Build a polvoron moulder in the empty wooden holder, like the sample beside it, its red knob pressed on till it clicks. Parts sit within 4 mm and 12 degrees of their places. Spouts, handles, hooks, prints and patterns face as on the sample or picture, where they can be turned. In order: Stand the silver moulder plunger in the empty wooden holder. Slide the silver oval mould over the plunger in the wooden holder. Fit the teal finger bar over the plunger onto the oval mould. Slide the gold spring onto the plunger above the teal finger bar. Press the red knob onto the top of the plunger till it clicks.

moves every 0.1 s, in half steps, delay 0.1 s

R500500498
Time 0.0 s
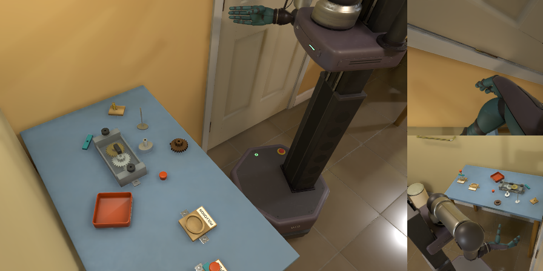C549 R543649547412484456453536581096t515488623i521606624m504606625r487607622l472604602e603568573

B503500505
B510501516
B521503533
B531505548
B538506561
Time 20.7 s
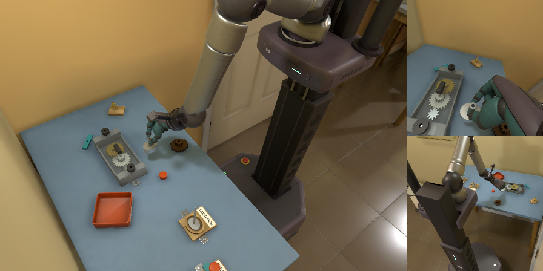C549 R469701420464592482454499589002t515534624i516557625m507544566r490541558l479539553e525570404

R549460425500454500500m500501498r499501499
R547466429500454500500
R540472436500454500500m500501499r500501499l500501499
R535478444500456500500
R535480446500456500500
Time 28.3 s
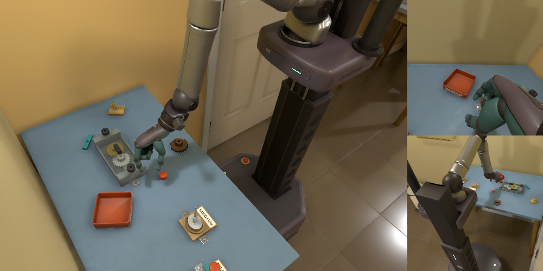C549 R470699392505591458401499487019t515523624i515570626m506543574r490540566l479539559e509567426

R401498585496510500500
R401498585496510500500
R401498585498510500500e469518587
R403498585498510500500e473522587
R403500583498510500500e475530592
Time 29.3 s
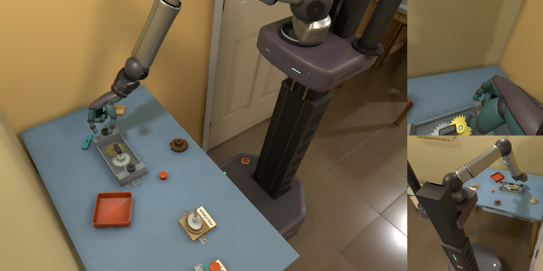C549 R426699428499588453400500502019t515523624i515570626m506543574r490540566l479539559e495578468

R430516560498506502500e503568577
R444528550e498570536
R457550535500504500500
R474566515500504500500
R486566498
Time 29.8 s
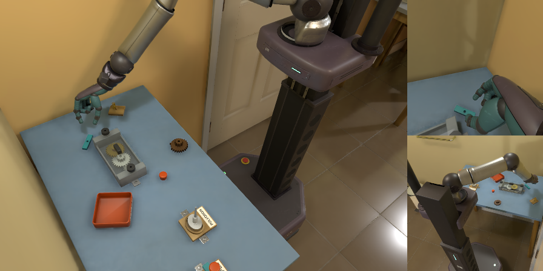C549 R411705441497587452400500506019t515523624i515570626m506543574r490540566l479539559e495593482

R495548491
R499524494
R500508496
hold
hold
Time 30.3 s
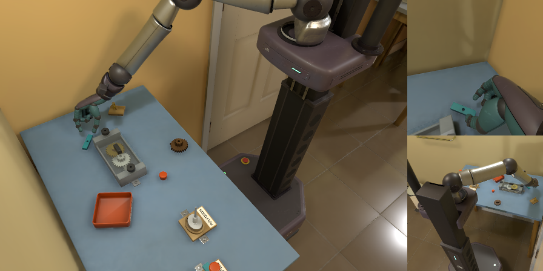C549 R409715440496587452400500508019t515523624i515570626m506543574r490540566l479539559e494603478

hold
hold
hold
R504496497
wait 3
R505512495t500501500i500498500
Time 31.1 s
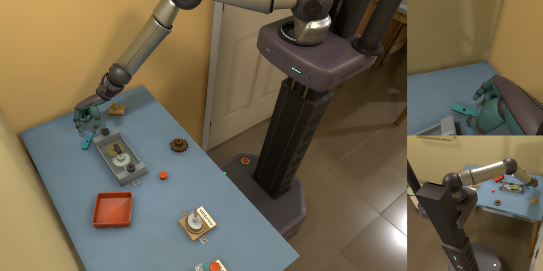C549 R409715439496588452400500508019t515523624i515570626m506543574r490540566l479539559e494603478

R503526488498502500500t501505499i501494499
R504538482t500501500i500498500
R502536482t500506499i500494498m500500499r500500499
R502528486t500500501i499502500m500500501r501500500
R501520488t500503500i500496500m500500501
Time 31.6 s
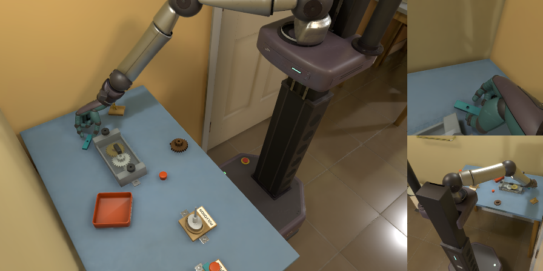C549 R409720437496587451400500509014t515526624i515566625m506543574r490540566l479539559e494609476

R501510492t500503501i500498501m500500501r500500501
R503506494t500504500i500496500
Rt500504500i500495500
Rt500505500i500495500
Ri501495500
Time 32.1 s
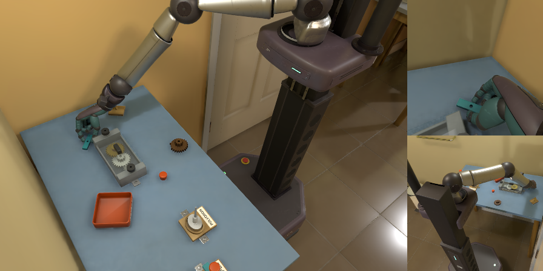C549 R409723435496587451400500509007t515531624i515562625m507543575r490540566l479539559e495612474

Rt500503499i500497499r500500499
Rt501509497i502491497m500500497r500500497l500500498
Rt501515495i502486495
Rt501515495i502486495m500500497r500500497l501500497
R502488500t501516495i502484494m500500497r500500497
